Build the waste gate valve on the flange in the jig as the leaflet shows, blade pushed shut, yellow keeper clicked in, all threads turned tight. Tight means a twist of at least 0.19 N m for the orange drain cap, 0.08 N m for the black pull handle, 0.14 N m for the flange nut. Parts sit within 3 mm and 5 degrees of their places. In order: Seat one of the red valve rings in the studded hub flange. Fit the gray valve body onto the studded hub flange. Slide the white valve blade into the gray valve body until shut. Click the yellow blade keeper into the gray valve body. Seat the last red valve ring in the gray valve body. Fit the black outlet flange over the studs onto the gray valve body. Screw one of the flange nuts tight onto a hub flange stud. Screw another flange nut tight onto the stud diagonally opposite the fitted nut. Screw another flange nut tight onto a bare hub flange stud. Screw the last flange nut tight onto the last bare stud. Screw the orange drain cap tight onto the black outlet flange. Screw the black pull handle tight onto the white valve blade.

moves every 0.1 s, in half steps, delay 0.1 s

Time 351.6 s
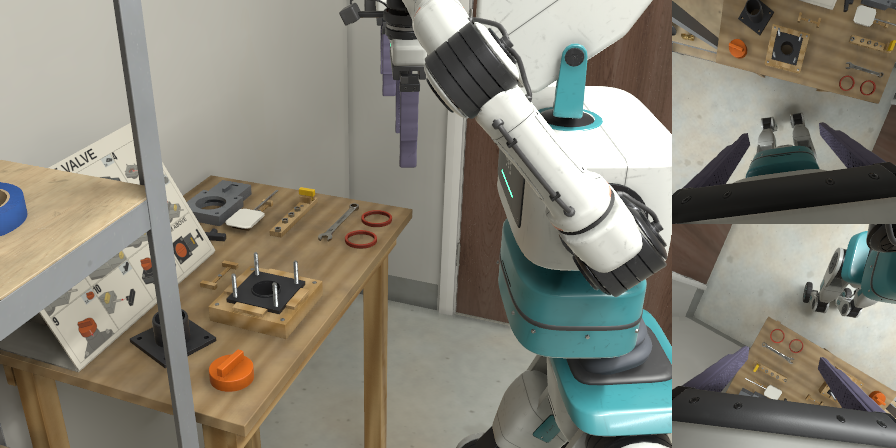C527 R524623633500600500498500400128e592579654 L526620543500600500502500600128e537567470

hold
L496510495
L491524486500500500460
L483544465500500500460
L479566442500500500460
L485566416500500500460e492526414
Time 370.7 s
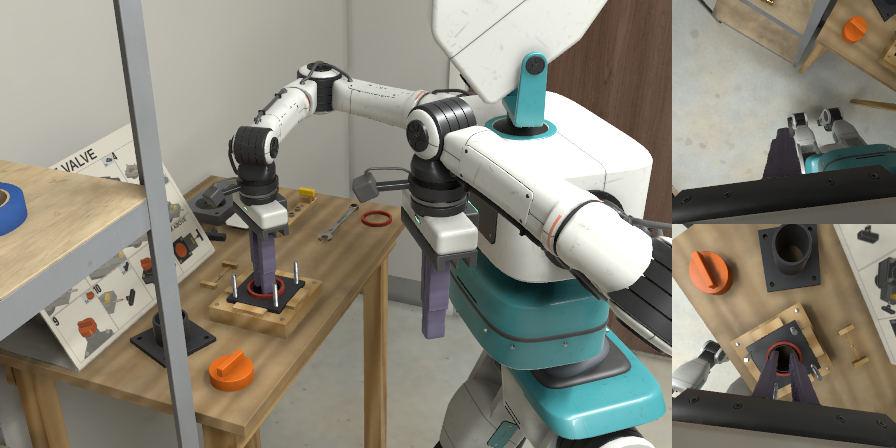C527 R466690556500600500452500588014e490622627 L528647458500600500476500597000e572596399

R500500500500500500504
hold
hold
R499484504500504500500
R497464510500512500500
R492438524500528500500
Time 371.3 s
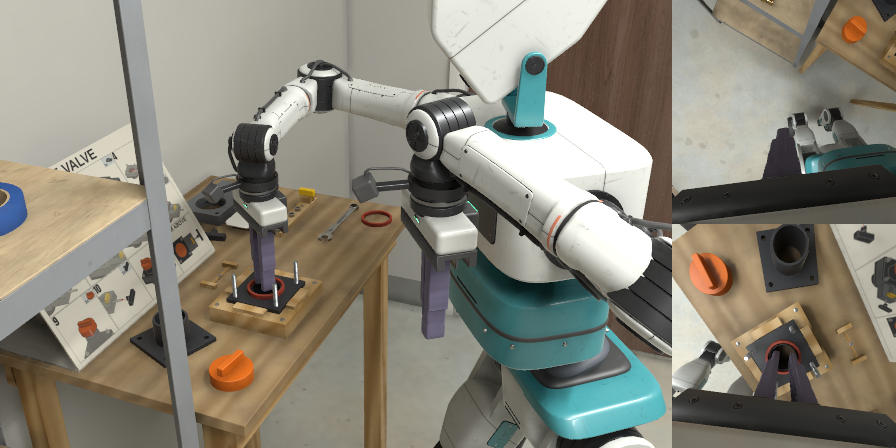C527 R466687557500600500456500590018e491621628 L528647458500600500476500597000e572596399

R487418540500544500540e522462524
R483410560500552500540e531462533
R481410573500556500540
R478418583501558498536
R475430591501558498500
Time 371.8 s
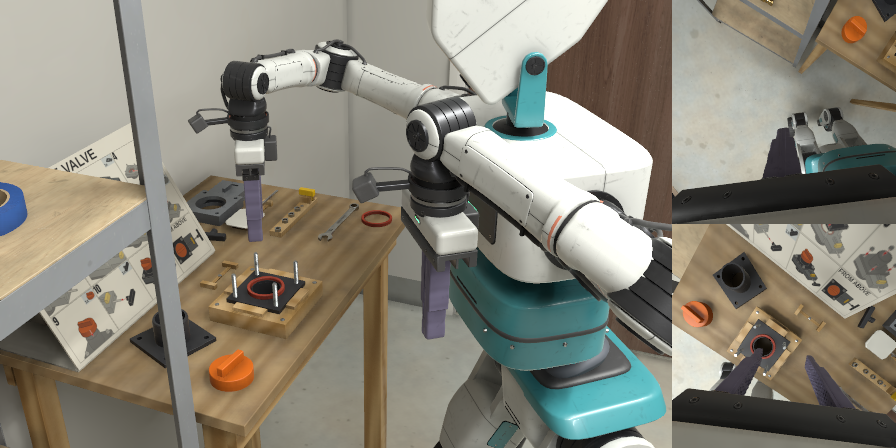C527 R461663574500600499504501600094e499613637 L528647458500600500476500597000e572596399

R473442600502558501500
R471452606502558501500
R470464610501558498500
R468474613501558498500e526498522
R468484613503558500500e527496520
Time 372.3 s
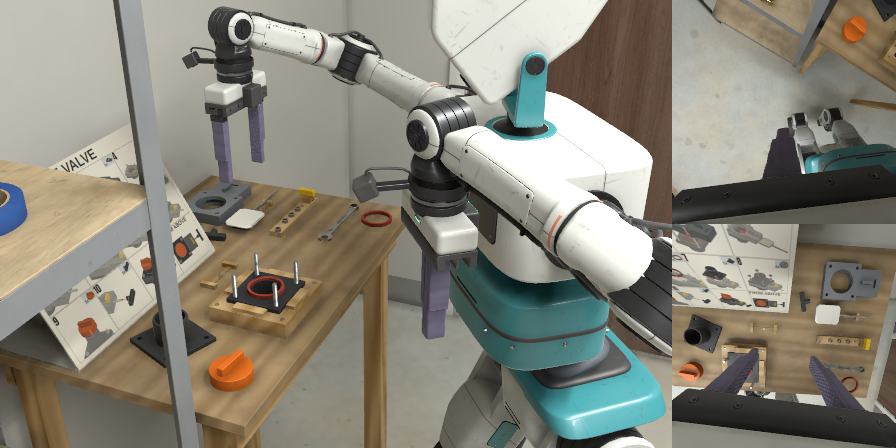C527 R453651604501600499557501582094e508613645 L528647458500600500476500597000e572596399

R467494615503558502500
R467508615502558501500
R467518615503556500500
R468530613503556500500
R467542608503558502500
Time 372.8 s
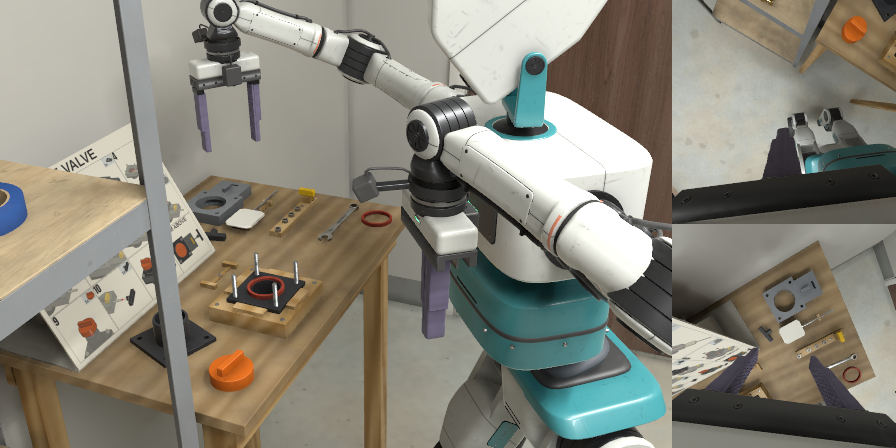C527 R444653636501600499592500540094e512615648 L528647458500600500476500597000e572596399

R468554603503558502500
R472566598502558501500
R474580588503558500500
R476588579504556501500e484514491
R478592563503554502500e484514491
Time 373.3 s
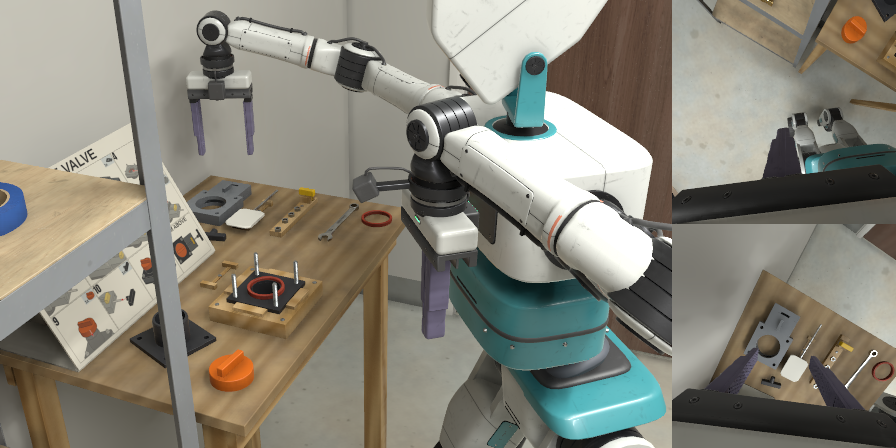C527 R437672661501600499599499485094e509619647 L528647458500600500476500597000e572596399

R483588550503548502500
R488572529502530501500
R493548512502514501500
R498522503
R499506502
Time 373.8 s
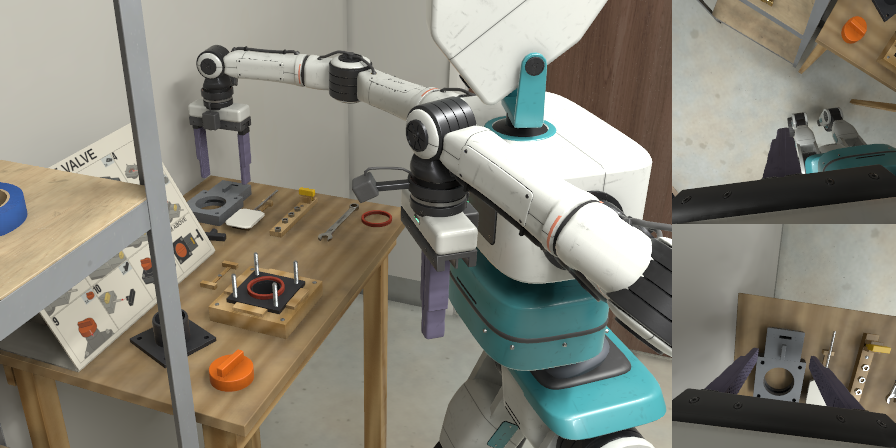C527 R435689669500600500591500460094e506624645 L528647458500600500476500597000e572596399

hold
R498500499
hold
hold
R498512499
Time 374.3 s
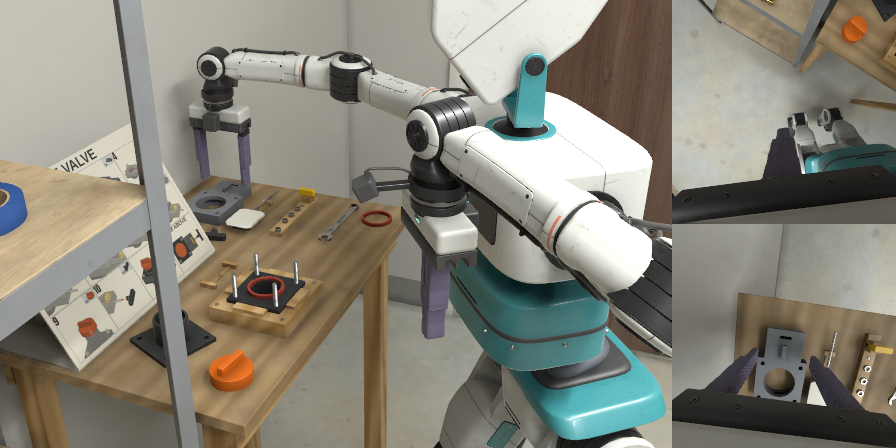C527 R435689669500600500592500460094e506624645 L528647458500600500476500597000e572596399

R497524498500498500500
R498534499
R498538499500498500500
R500536500
R498528499
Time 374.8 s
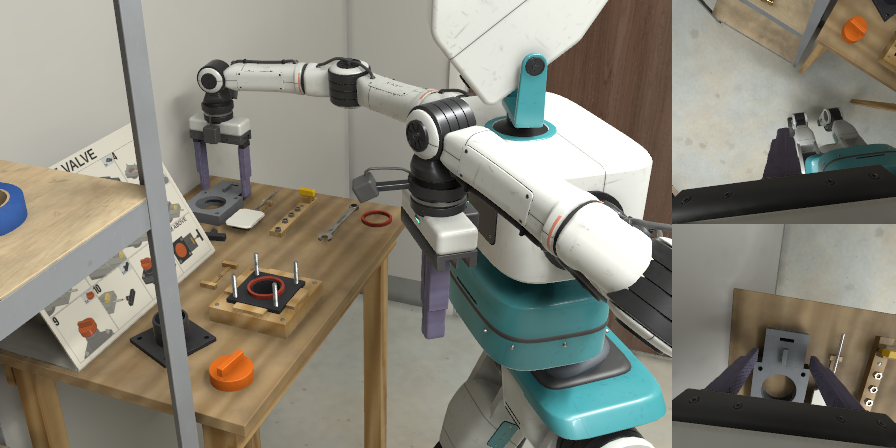C527 R434697668500600500592500461094e505627645 L528647458500600500476500597000e572596399

R500514500
hold
hold
R500500500500500500460
R500500500500500500460
R500500500500500500460
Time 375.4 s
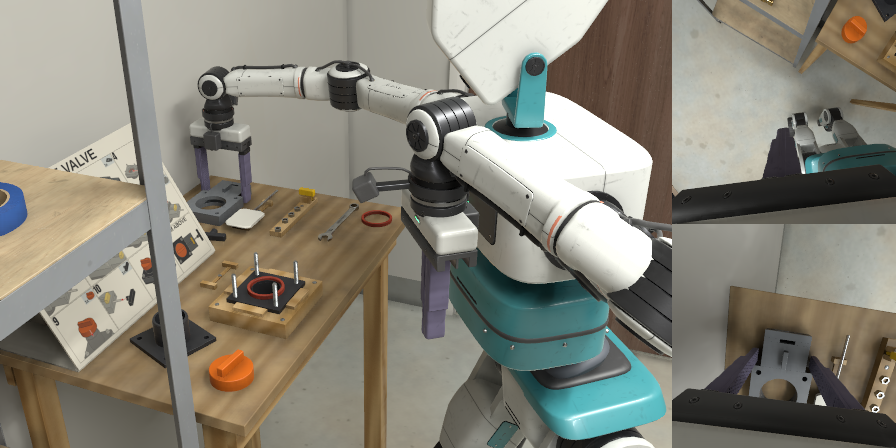C527 R434699668500600500592500461093e505627645 L528647458500600500476500597000e572596399

R500500500500500500460
R500500500500500500490
R500500500500500500490
R500500500500500500490
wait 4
R500482500
R504464495
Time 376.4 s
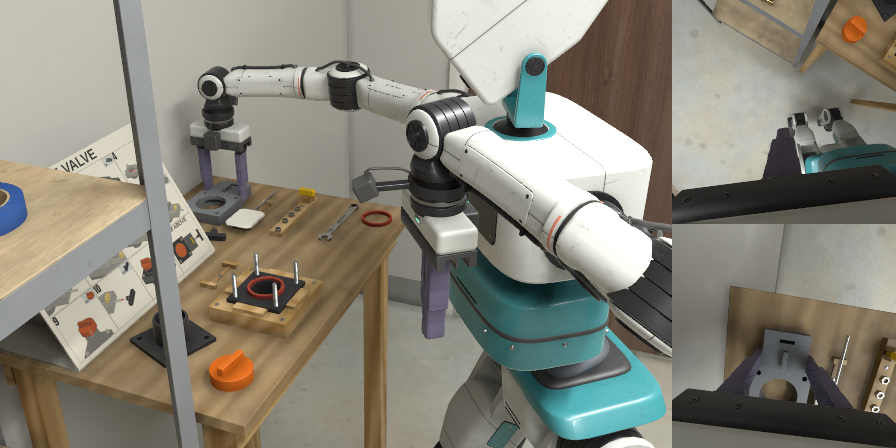C527 R434698668500600500592500461076e505627645 L528647458500600500476500597000e572596399

R526454479
R550454463
R565452449
R575448433
R577448420
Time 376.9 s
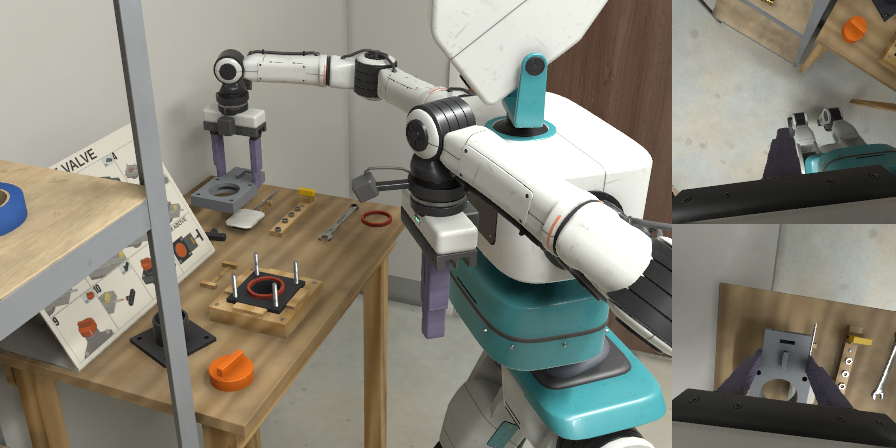C527 R448685657499600501592501461076e523625656 L528647458500600500476500597000e572596399

R573450412
R565452403
R555456396
R542462389
R530468383
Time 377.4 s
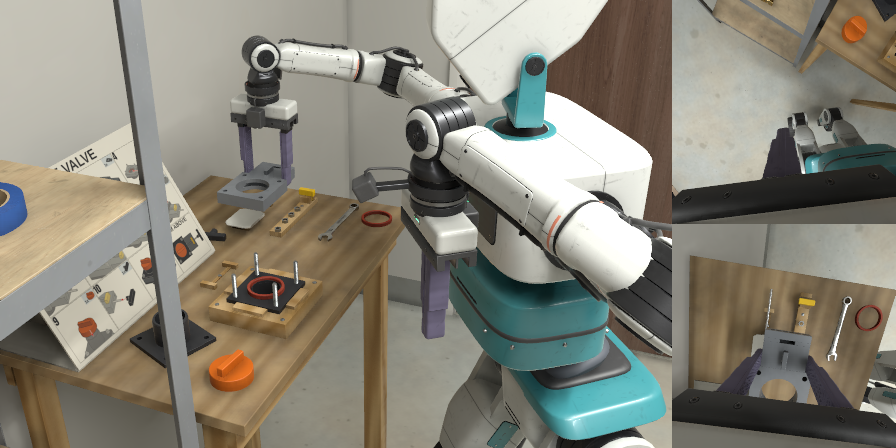C527 R464673630499600501592501461076e531626659 L528647458500600500476500597000e572596399

R515476379
R502484377e440480473
R488494376e427476463
R475502376e422478454
R466512385e419478442
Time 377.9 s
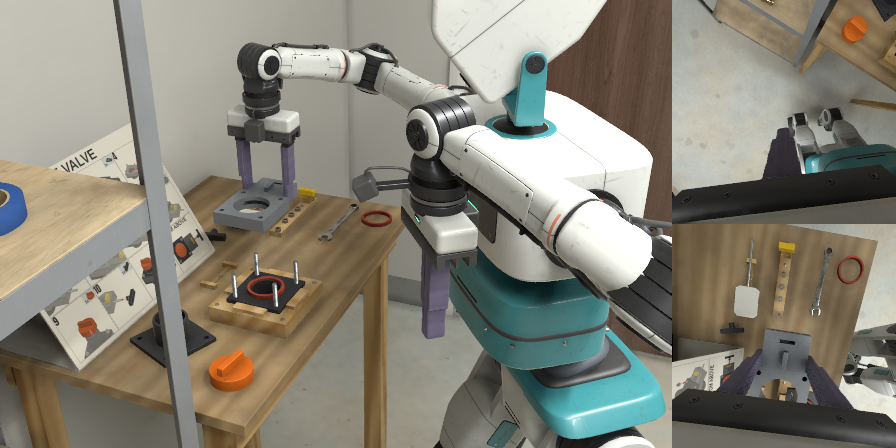C527 R463670597500600501592500461076e513620650 L528647458500600500476500597000e572596399

R458516396497502500500
R463520420
R476524452499500502500
R487518478
hold
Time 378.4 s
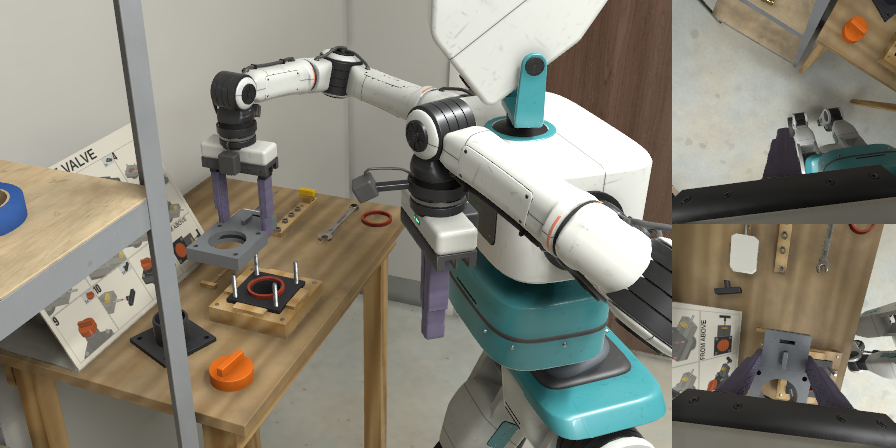C527 R456675579500600501592500461076e499619639 L528647458500600500476500597000e572596399

hold
hold
hold
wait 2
R515498494
R531500486
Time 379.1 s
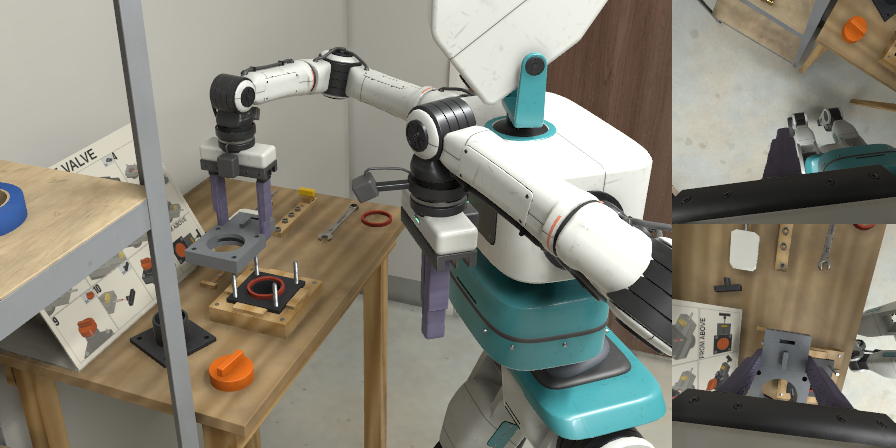C527 R457676578500600500592500461076e500619639 L528647458500600500476500597000e572596399

R548500479500498500500
R562500474498496499500
R562502474
R551504478498498499500
R530508487
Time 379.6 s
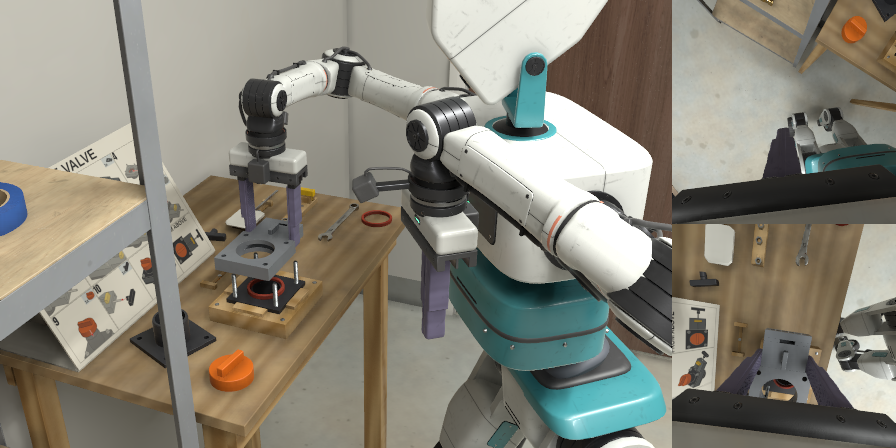C527 R471676572500600500593500463076e501619640 L528647458500600500476500597000e572596399

R512514494
R502516497
R500514500
hold
R500504500
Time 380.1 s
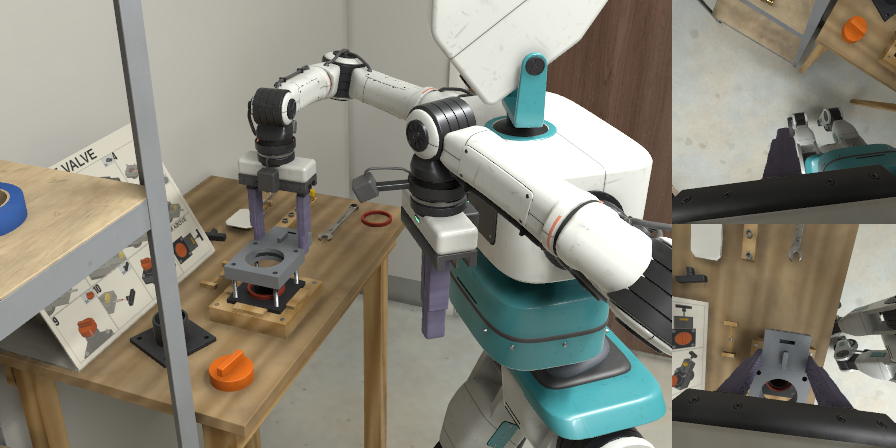C527 R473680571500600500593500463076e501621641 L528647458500600500476500597000e572596399

hold
hold
R500510500
R500524500
R500534500
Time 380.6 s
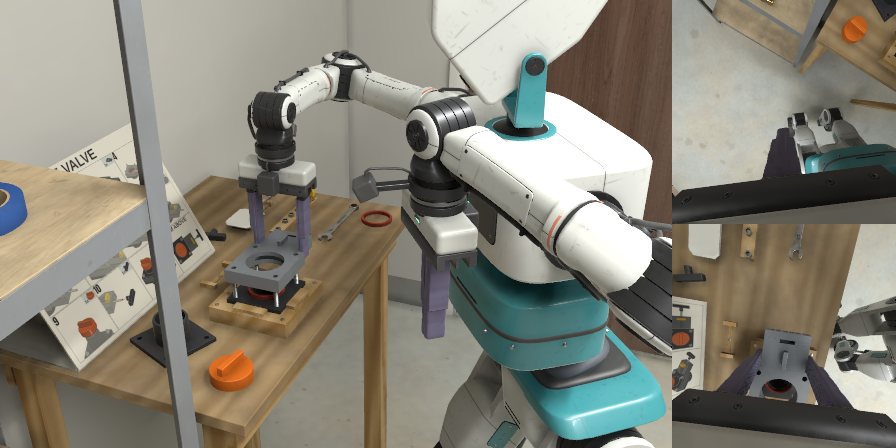C527 R473683571500600500593500463076e501622641 L528647458500600500476500597000e572596399

R500538500
R500532500
R500518500e502498501
R500508500
hold
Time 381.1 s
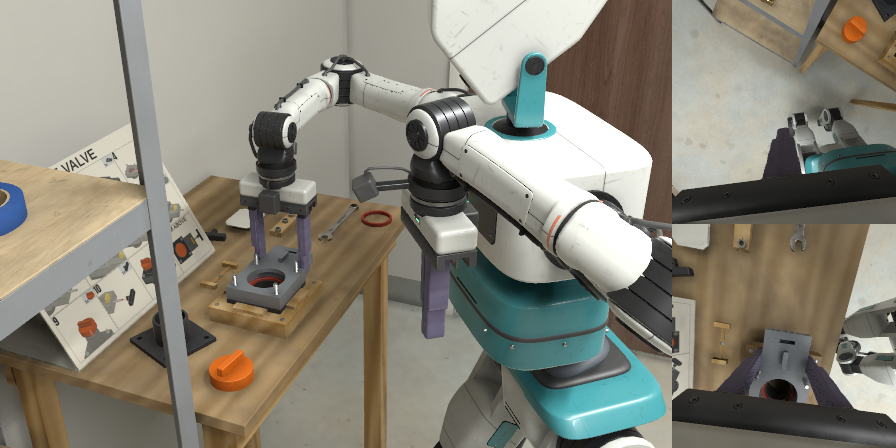C527 R473690571500600500593500463076e501623641 L528647458500600500476500597000e572596399

hold
R501502498500500500516
hold
hold
hold
hold
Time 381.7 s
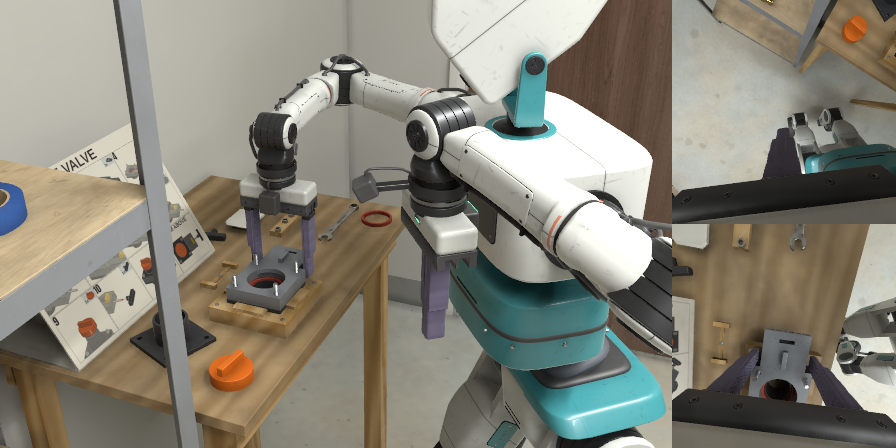C527 R473690571500600500593500463092e501623641 L528647458500600500476500597000e572596399

hold
R499480502
R498458506
R496436532
R495424561
R491428586
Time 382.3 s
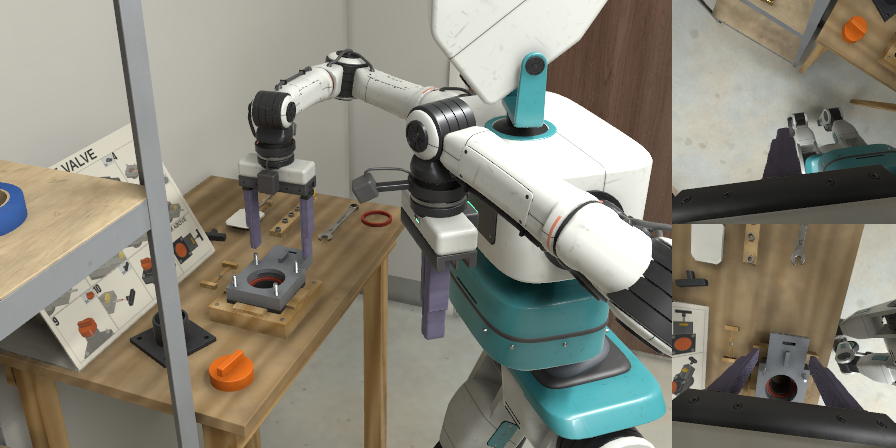C527 R472677578500600500593500463092e506620645 L528647458500600500476500597000e572596399

R490440604500502500460
R487454615501502498460
R488466620503500500460
R485480624
R486490626502502501460
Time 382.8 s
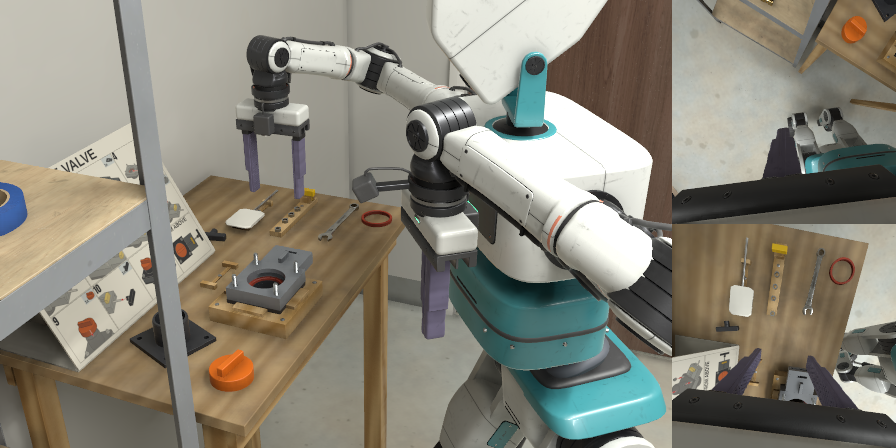C527 R469665610500600499593500462061e523623656 L528647458500600500476500597000e572596399

R486500626503502500469
R487510625
R485520624
R485528624502502501500
R485542621
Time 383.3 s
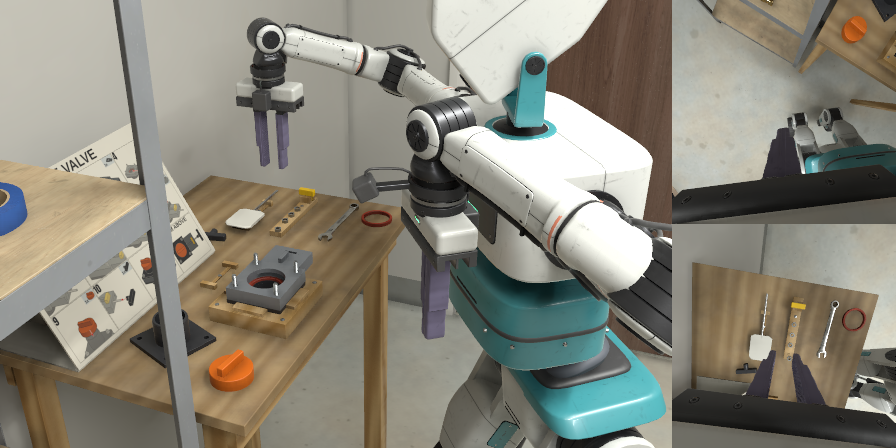C527 R465668644500600499592499461030e534626660 L528647458500600500476500597000e572596399

R485556614
R486568599
R488576583
R492566554
R496548525
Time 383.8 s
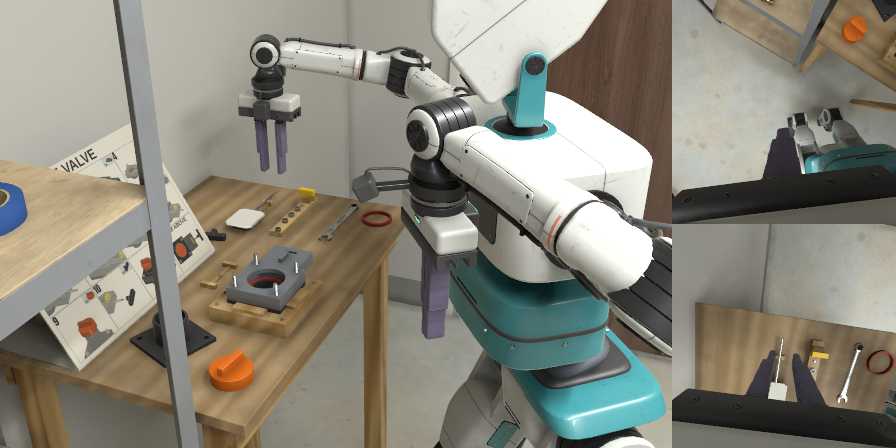C527 R462685668500600499592499461030e536627661 L528647458500600500476500597000e572596399

R497526508
R499510502502502501500
hold
hold
hold
R500510500
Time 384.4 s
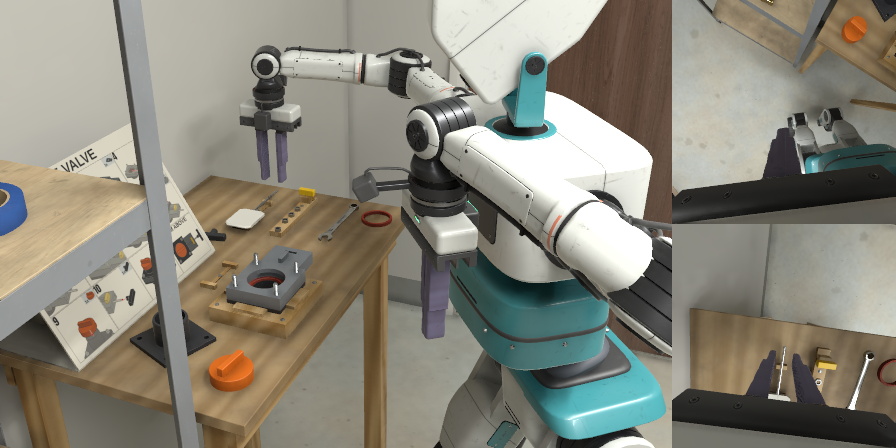C527 R462689669500600500592500460030e537627661 L528647458500600500476500597000e572596399

R498522499
R498532499500498500500
R498538499
R500534500
R500524500500500500500
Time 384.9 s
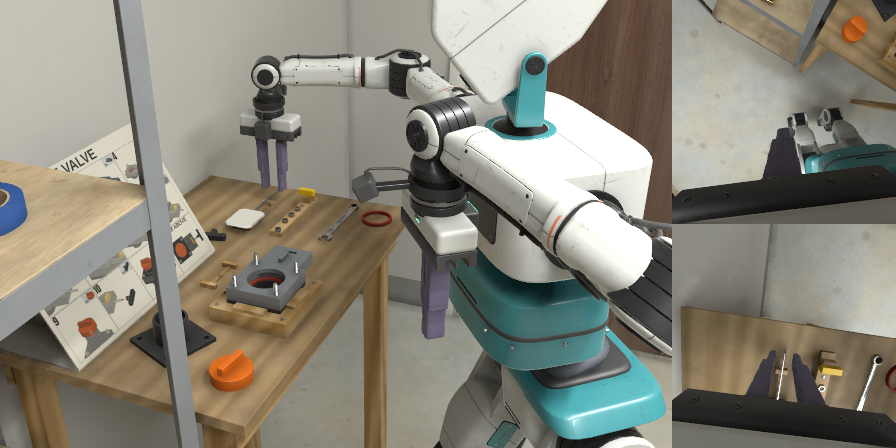C527 R462696669500600500592500461030e536627661 L528647458500600500476500597000e572596399

R500514500
hold
hold
R500498500500500500470
hold
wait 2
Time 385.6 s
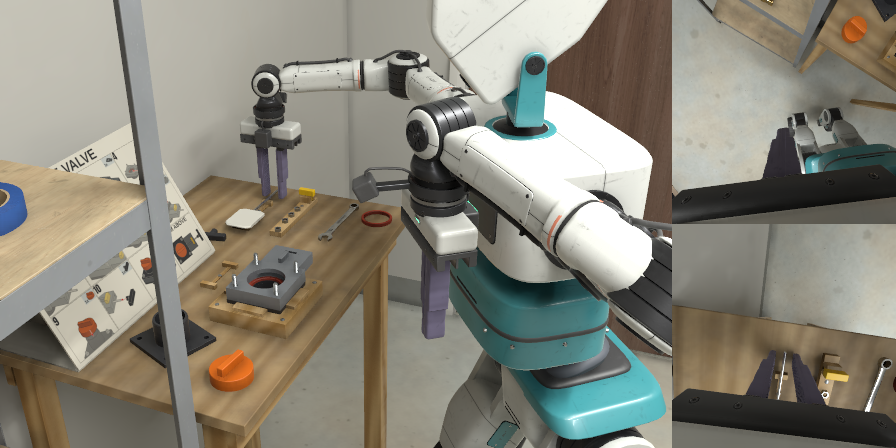C527 R462699669500600500592500461030e536627661 L528647458500600500476500597000e572596399

hold
hold
hold
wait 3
R500482500
R504460495
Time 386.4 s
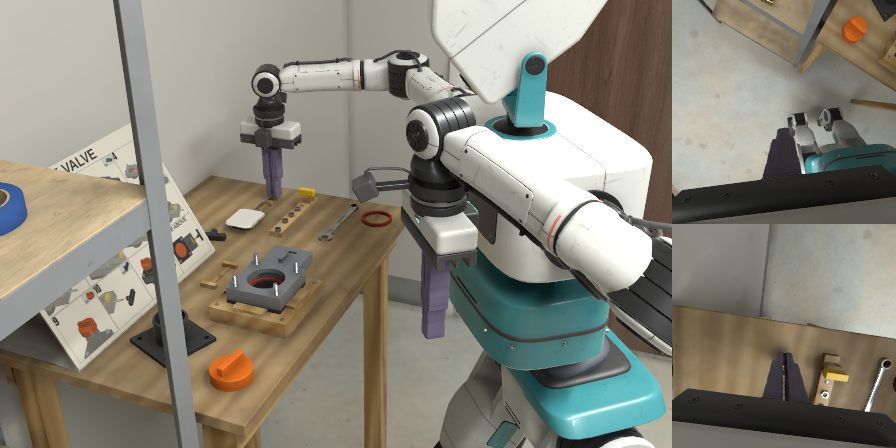C527 R462698669500600500592500461004e536627661 L528647458500600500476500597000e572596399

R524446468
R548444439
R567456417
R575472406498498499500
R580488400e555506506
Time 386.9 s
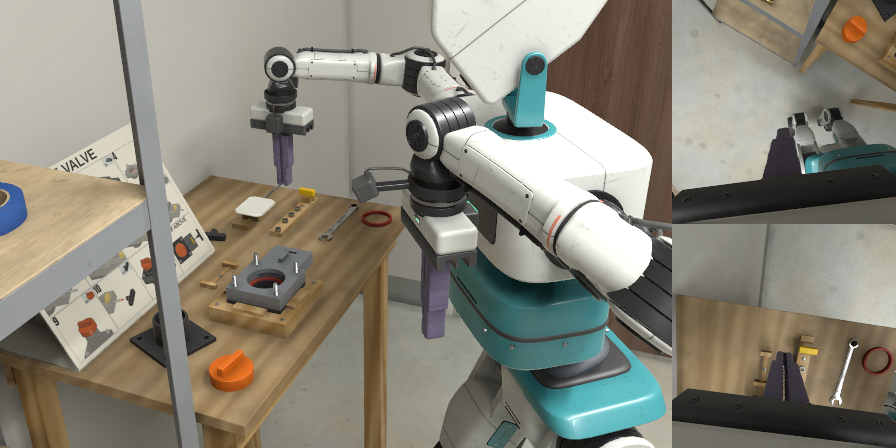C527 R473686655499600501592501461004e549627663 L528647458500600500476500597000e572596399

R581498398e549508504
R577508403e543506499
R571516411497498498500e534502501
R551524435e523502500 Le498500499
R527526463
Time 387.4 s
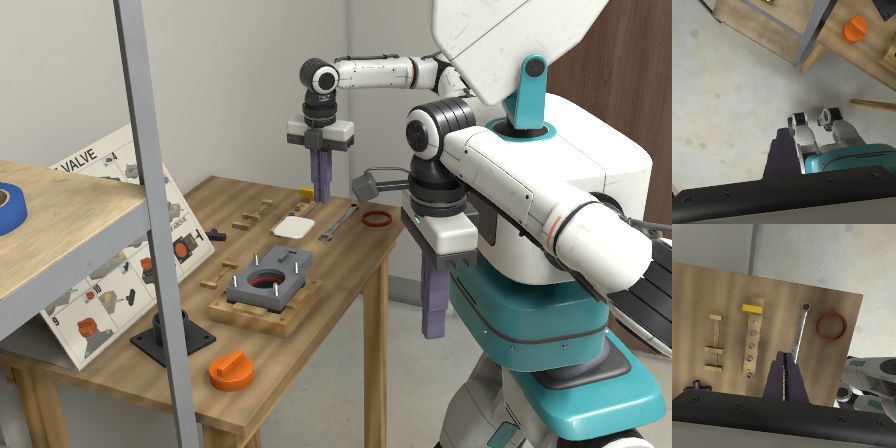C527 R493687630499600502593501462004e560628663 L528647458500600500476500597000e571597399

R511518486
R504506495
hold
hold
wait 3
R498500493
